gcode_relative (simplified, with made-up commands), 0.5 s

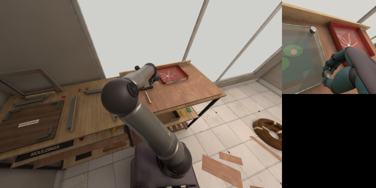R 582 37 66, -2 2 -100, 86 -52 -2, 11, tips 14 34 124, 24 59 125, 6 59 125, -10 43 56, -22 42 51. Base. Camera 18 151 610, 64 -3 -77, -5 -100 0

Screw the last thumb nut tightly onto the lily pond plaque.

G91 G1 X0.4 Y0.4 Z-0.3 A-0.4 B-0.2 C-22.2 S0.0
M100 (thumb) 1.3 3.1 -1.9
M100 (index) 0.1 -2.9 -1.4
M100 (middle) -0.3 -1.3 -0.5
